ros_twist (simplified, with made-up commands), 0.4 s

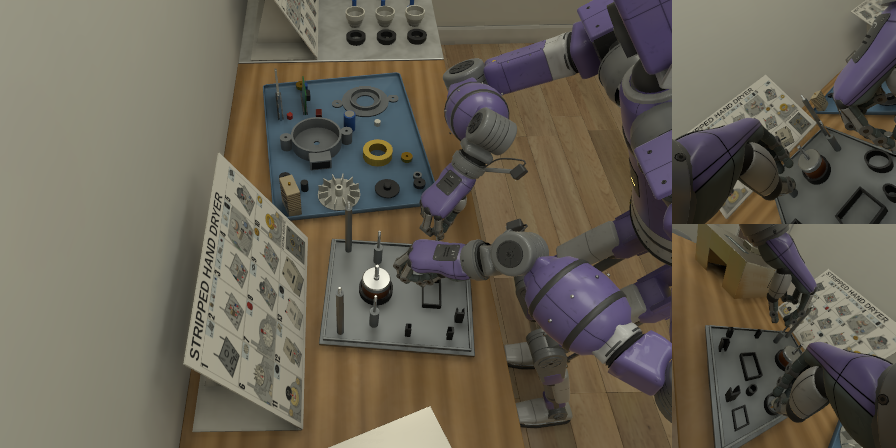R 418 68 101, 0 -2 -100, 80 60 -1, 1, tips 15 37 124, 24 52 125, 6 55 125, -10 42 57. L 481 202 133, 24 -9 -97, -91 33 -26, 12, tips 15 -33 125, 23 -60 126, 6 -61 125, -10 -40 66. Base. Camera 614 801 1027, 1 -63 -78, -100 0 -1

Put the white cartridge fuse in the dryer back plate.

right_twist: {linear: {x: -0.006, y: 0.071, z: -0.069}, angular: {x: 0.02, y: 0.00, z: -0.06}}
right_gripper: {position: 0.000}
right_thumb: {thumb_x: 0.000, thumb_y: 0.000, thumb_z: 0.000}
right_index: {index_x: 0.000, index_y: 0.000, index_z: 0.000}
right_middle: {middle_x: 0.000, middle_y: 0.000, middle_z: 0.000}
right_ring: {ring_x: 0.000, ring_y: 0.000, ring_z: 0.000}
left_twist: {linear: {x: 0.000, y: 0.000, z: 0.000}, angular: {x: 0.00, y: 0.00, z: 0.00}}
left_gripper: {position: 0.012}
left_thumb: {thumb_x: 0.000, thumb_y: 0.000, thumb_z: 0.000}
left_index: {index_x: 0.000, index_y: 0.000, index_z: 0.000}
left_middle: {middle_x: 0.000, middle_y: 0.000, middle_z: 0.000}
left_ring: {ring_x: 0.000, ring_y: 0.000, ring_z: 0.000}
cmd_vel: {linear: {x: 0.000, y: 0.000}, angular: {z: 0.000}}
